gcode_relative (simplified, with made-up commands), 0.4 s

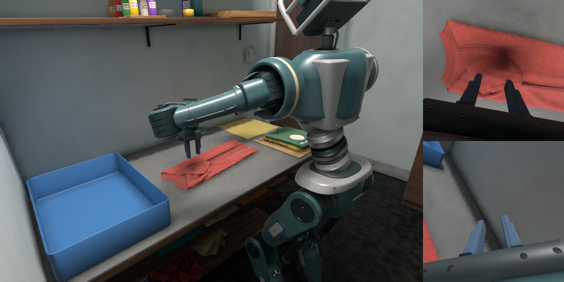R 559 36 210, 68 70 -23, 57 -30 76, 30. L 398 298 89, 0 0 -100, 15 -99 0, 43. Base. Camera -466 784 570, 76 -51 -40, -57 -82 -4

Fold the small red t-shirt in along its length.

T1 G91 G1 X-8.3 Y-30.7 Z-48.1 A2.5 B33.8 C-24.2 S30.5
